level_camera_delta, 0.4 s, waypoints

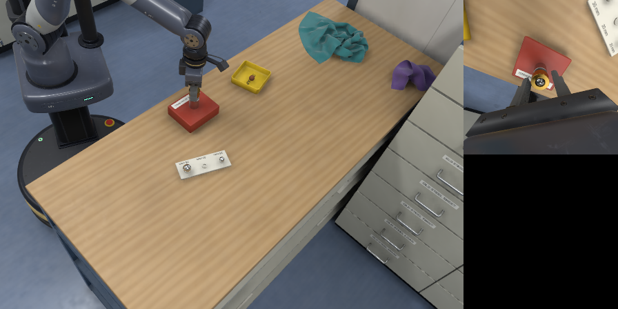R -21 924 883, 1 100 0, -3 0 -100, 45. Camera 1883, 8 81 57, 99 -10 0

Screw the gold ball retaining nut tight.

R500493500500501499515
